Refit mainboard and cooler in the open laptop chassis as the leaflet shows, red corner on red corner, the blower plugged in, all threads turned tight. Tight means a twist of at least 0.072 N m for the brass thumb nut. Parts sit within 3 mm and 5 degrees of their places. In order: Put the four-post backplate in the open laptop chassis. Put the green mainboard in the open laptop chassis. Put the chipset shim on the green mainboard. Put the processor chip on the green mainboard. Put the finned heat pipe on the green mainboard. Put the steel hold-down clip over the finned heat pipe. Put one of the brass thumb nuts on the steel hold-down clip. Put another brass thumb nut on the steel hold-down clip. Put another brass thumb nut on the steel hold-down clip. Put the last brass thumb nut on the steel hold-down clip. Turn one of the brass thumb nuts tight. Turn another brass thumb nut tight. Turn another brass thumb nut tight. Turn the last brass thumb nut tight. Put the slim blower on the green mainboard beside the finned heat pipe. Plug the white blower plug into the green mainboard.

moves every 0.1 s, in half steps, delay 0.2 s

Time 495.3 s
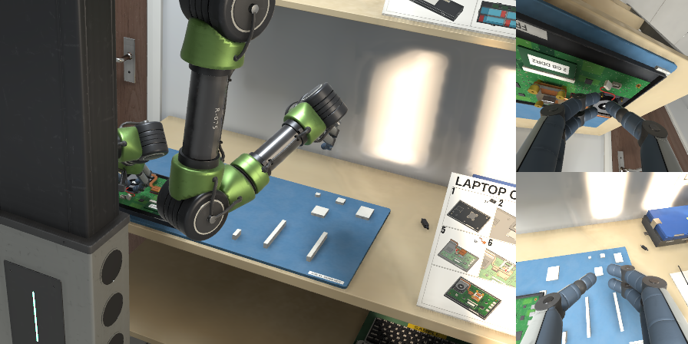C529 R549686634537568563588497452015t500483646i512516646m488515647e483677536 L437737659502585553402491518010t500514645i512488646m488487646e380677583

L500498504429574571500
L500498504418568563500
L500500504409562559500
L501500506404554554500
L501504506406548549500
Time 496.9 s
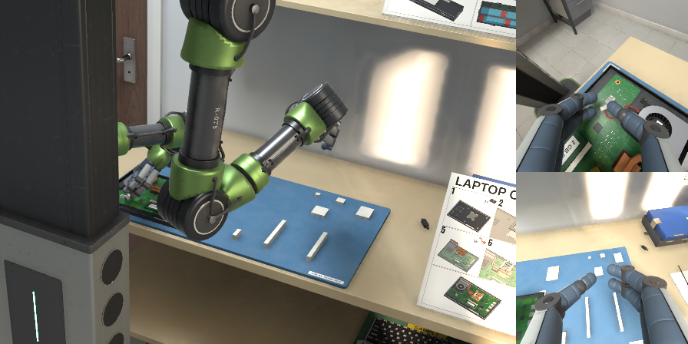C529 R549686634537568563588497452015t500483646i512516646m488515647e483677536 L436741659440576474477515596013t500516645i512485646m488485647e409676603

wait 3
L496506497503498496500
L494512497506496495500
L491516496506496495500
L492516497
hold
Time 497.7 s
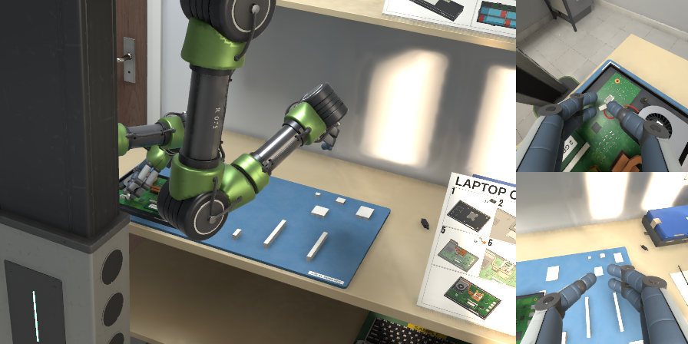C529 R549686634537568563588497452015t500483646i512516646m488515647e483677536 L436742659442577475476513596013t500516645i512485646m488485647e408676603

hold
hold
hold
Lt500496500i500505500m500505500
hold
Lt500496500i500505500m500505500
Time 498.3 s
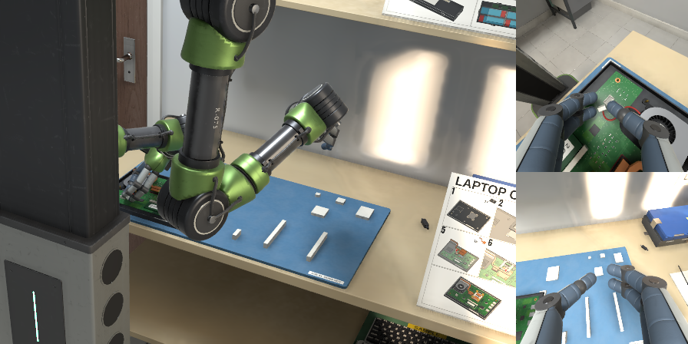C529 R549686634537568563588497452015t500483646i512516646m488515647e483677536 L435744659442578475476513596013t500516645i512485646m488485647e407676603

Li500505500m500503500
Lt500501500i500505500m500500499
Li500505500
Lt500497499i500501499m500503499
L497500499t500493497i500502498m500506498
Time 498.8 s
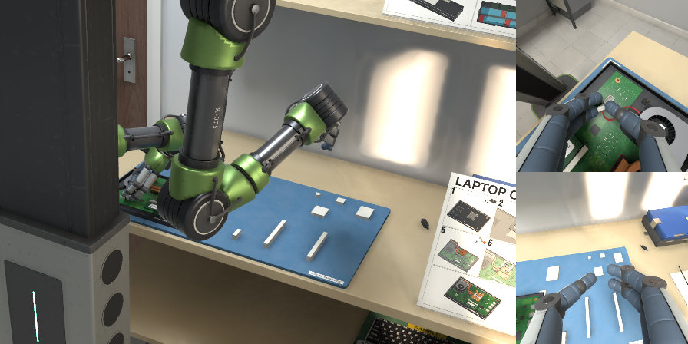C529 R549686634537568563588497452015t500483646i512516646m488515647e483677536 L436744659442578475476513596006t500513646i512493647m488488647e407676603

Lt500490497i500503498m500509498
Lt500492497m500509497
L496494497507500496500t500496498m500508497
L494486497516498487500t500495498m500510496
L491480496530498475500t500499499i500498500m500507497
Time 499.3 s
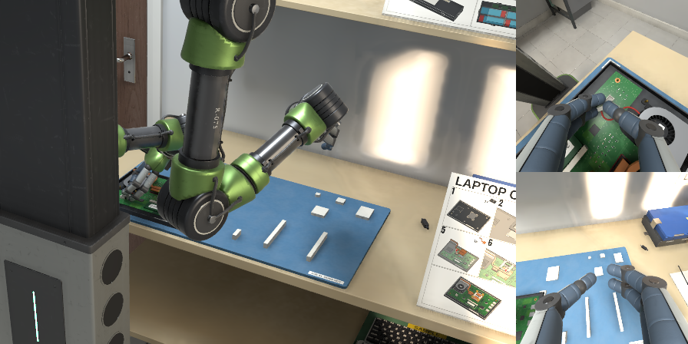C529 R549686634537568563588497452015t500483646i512516646m488515647e483677536 L435744659443578475476512596000t500510644i512496645m488488647e407676603

L491482496543494462500t500499500i500498501m500507498
L487490496550490454500t500498500
L484494495549484447500m500506498
L481496499538474447500t500496499
L479498502516462449500t500497499
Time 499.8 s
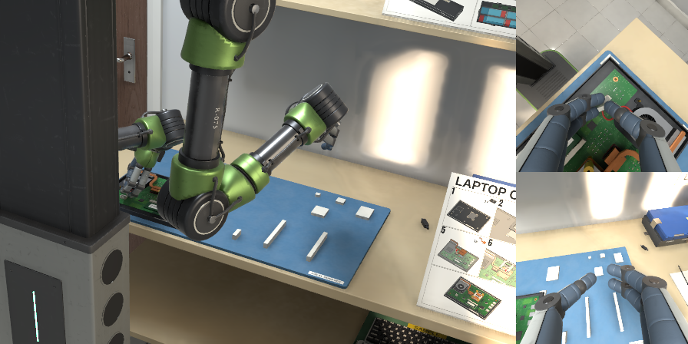C529 R549686634537568563588497452015t500483646i512516646m488515647e483677536 L434742659463593496473494596002t500512645i512495645m488489647e395678593

L479500507488456459500
L481502507464456474500
L486502507451462487500
L490502507449470497500t500495498i500501499m500507497
L492500506460480501500t500497499m500506498
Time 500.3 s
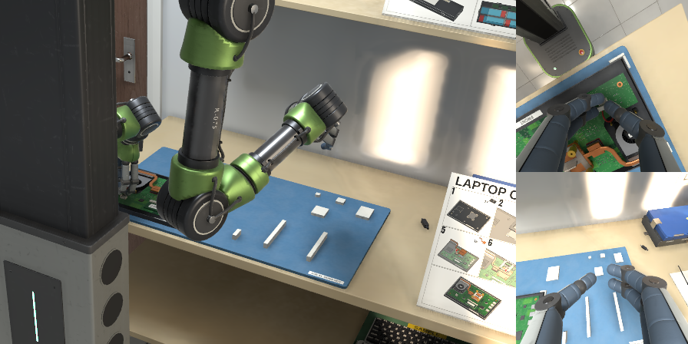C529 R548686634537568563588497452015t500483646i512516646m488515647e483677537 L431742660493599489446505584002t500512645i512495646m488489647e387678585

L495498503i500499500
hold
hold
hold
hold
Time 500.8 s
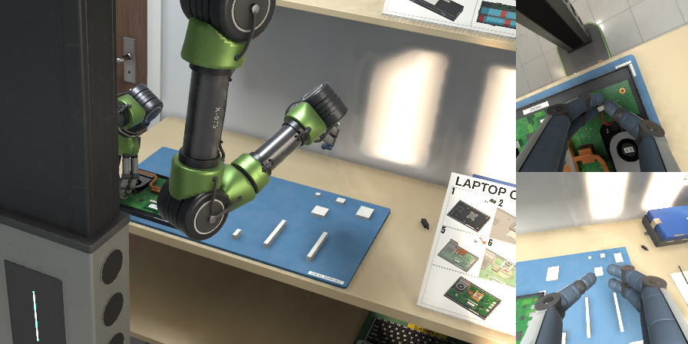C529 R549686634537568563588497452015t500483646i512516646m488515647e483677536 L430742660496595468437523574002t500511645i512495645m488489647e395678594

L500500500498500501500
L502502499498502501500
L502504499
L502506499
L502506499500502500500
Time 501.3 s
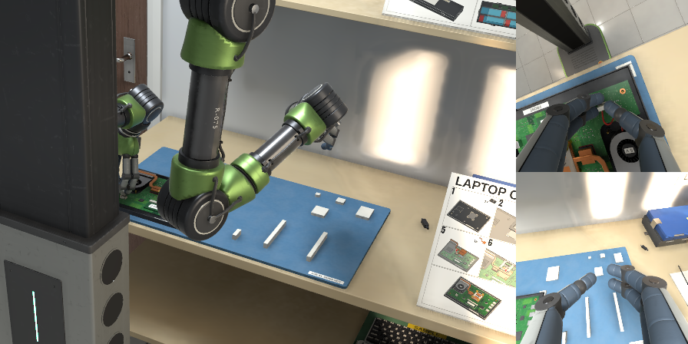C529 R549686634537568563588497452015t500483646i512516646m488515647e483677536 L430742660495594467437523574003t500511645i512494645m488489647e395678594

L499506498
L499506498
L499506498
L499506498
L500506500
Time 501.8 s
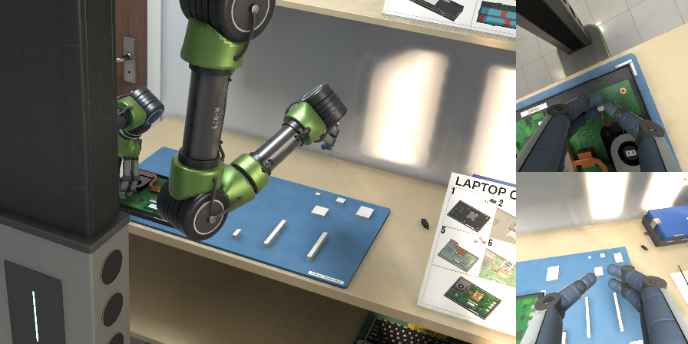C529 R548686634537568563588497452015t500483646i512516646m488515647e483677536 L430744660495594467438523575003t500511645i512494645m488489647e396678595

L499508498i500501500m500507497
Lt500496499m500508497
L499498498t500495498i500503499m500509496
Li500502499
hold
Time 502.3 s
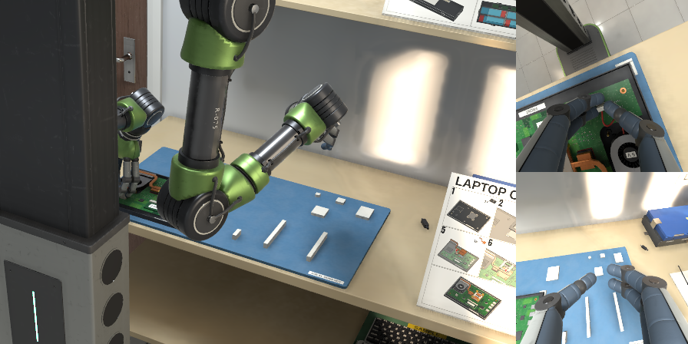C529 R549686634537568563588497452015t500483646i512516646m488515647e483677536 L430744661495594467438523575002t500511645i512495645m488489647e396678595

hold
hold
hold
Lt500499500i500498501m500507498
L499502498
